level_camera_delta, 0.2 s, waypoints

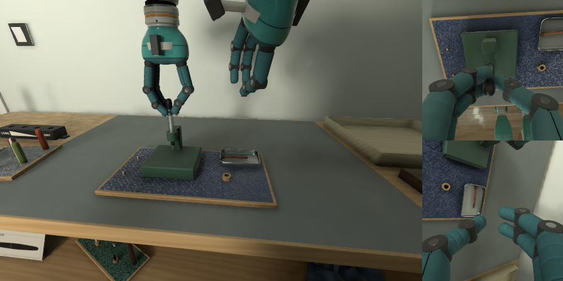R 58 42 342, -13 82 56, -16 -57 80, 14, tips 0 -17 146, 12 15 147, -12 15 146. L -87 99 385, 0 100 0, 98 0 -21, 2, tips 0 10 145, 12 -9 147, -12 -10 147. Base. Head 8 25. Camera 1058, 0 42 91, 100 0 0

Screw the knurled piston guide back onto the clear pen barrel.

R499500500499499501501t500500500i500501500m500500500 L498500498500607500498t500491496i500507497m500507498 B499500500 E502497
